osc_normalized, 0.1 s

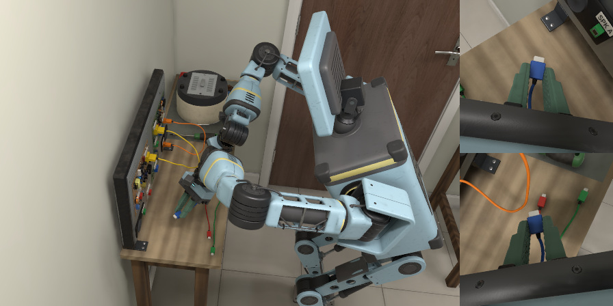R 534 -174 114, 36 -48 -80, -81 -59 -1, 18. L 603 133 103, 44 41 -79, 69 -73 0, 18. Base. Camera 446 1060 1248, 2 -73 -68, -99 -8 7

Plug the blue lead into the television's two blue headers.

[0.012, -0.002, 0.040, 0.014, -0.004, 0.115, 1.00, -0.016, -0.080, 0.015, -0.001, 0.003, -0.098, 1.00, 0.000, 0.000, 0.000]
